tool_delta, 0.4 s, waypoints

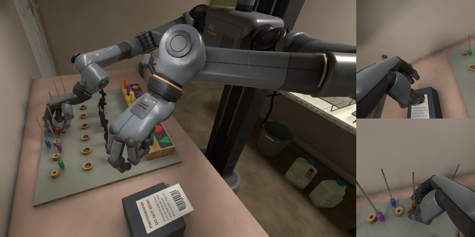R -375 449 479, -6 81 -58, -99 0 10, 24, tips 17 27 124, 25 67 125, 6 67 125, -13 40 67. L -62 292 252, 0 100 0, 65 0 76, 35, tips 17 -21 124, 26 -73 125, 6 -72 125, -13 -40 66. Base. Camera 1315, 6 60 79, 100 -10 0

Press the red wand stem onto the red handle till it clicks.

R500500500500500500482t500509500i499489500m500491500r500500500 L500501500500500500501t500500500i500500500m500500500r500500500 B500500500
